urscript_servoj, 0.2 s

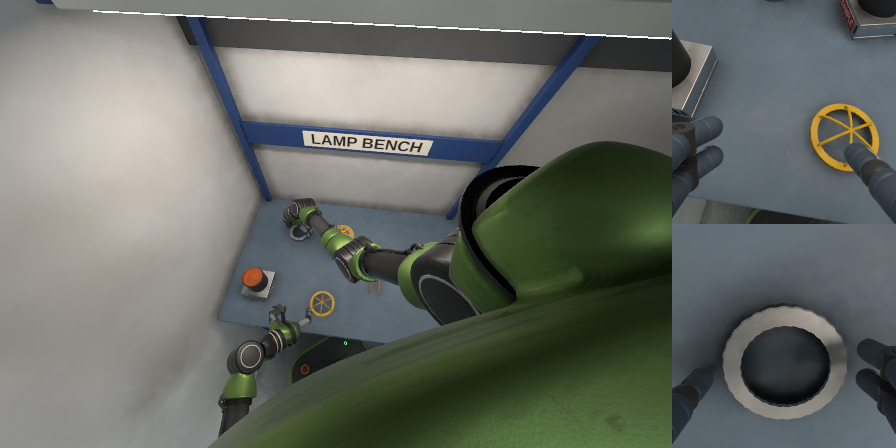R joints -5 25 50 24 -43 140, 647 -144 29, -3 -3 -100, -85 -53 4, 101, tips 0 -60 146, 12 59 147, -12 59 147. L joints -26 -36 119 53 -59 50, 300 20 131, 56 -35 -75, -52 -85 0, 86, tips 0 52 146, 12 -51 146, -12 -51 146. Torso joints 781. Base. Camera 92 -34 953, 46 -26 -85, -49 -87 0
servoj([-0.0877, 0.4372, 0.8730, 0.4192, -0.7464, 2.4357]) # right
rq_move(50) # right
set_thumb([0.000, -0.060, 0.146]) # right
set_index([0.012, 0.059, 0.147]) # right
set_middle([-0.012, 0.059, 0.147]) # right
servoj([-0.4519, -0.6312, 2.0789, 0.9304, -1.0382, 0.8692]) # left
rq_move(82) # left
set_thumb([0.000, 0.052, 0.146]) # left
set_index([0.012, -0.051, 0.146]) # left
set_middle([-0.012, -0.051, 0.146]) # left
set_torso([0.781])
set_base([0.000, 0.000, 0.0000])

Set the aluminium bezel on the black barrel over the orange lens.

servoj([-0.0881, 0.4450, 0.8362, 0.4296, -0.7163, 2.4215]) # right
rq_move(49) # right
set_thumb([0.000, -0.060, 0.145]) # right
set_index([0.012, 0.059, 0.146]) # right
set_middle([-0.012, 0.059, 0.146]) # right
set_thumb([0.000, 0.052, 0.145]) # left
set_base([0.000, 0.000, -0.0001])
